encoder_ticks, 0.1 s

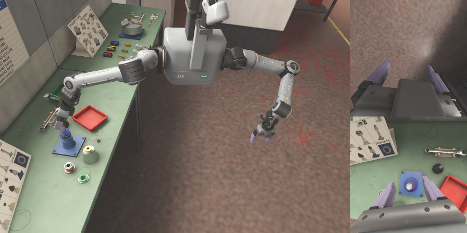R joints 115 7 106 110 40 1 56, 294 -713 1111, 2 -48 -88, -100 -5 0, 71. L joints -10 82 -11 119 -75 -18 117, 298 444 917, 0 0 -100, 0 -100 0, 94. Torso joints 498. Base. Camera 1147 -259 2043, -68 12 -72, 9 99 8
3352,2132,3248,3295,2502,2063,2681,71,1930,2975,1923,3400,1195,1848,3374,94,498,0,0,2048

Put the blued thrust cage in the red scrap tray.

3315,2147,3284,3287,2482,2026,2702,71,1931,2975,1923,3400,1194,1848,3374,94,498,0,0,2048
